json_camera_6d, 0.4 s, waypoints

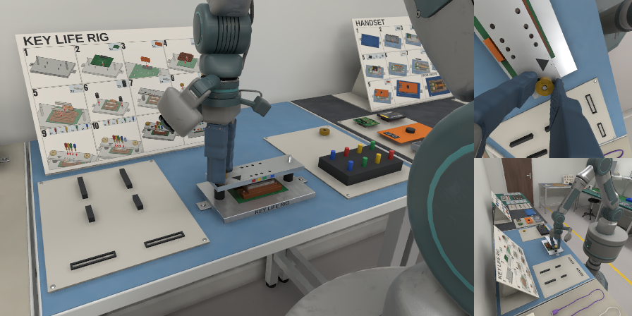R -36 31 670, -5 92 38, -27 35 -90, 26. Base. Camera 396, 2 -89 -45
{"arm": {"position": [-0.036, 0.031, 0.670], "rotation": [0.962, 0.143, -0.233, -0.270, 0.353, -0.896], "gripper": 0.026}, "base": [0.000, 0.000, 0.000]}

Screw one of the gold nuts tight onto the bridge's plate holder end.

{"arm": {"position": [-0.044, 0.028, 0.676], "rotation": [0.385, 0.431, -0.816, -0.917, 0.078, -0.391], "gripper": 0.016}, "base": [0.000, 0.000, 0.000]}
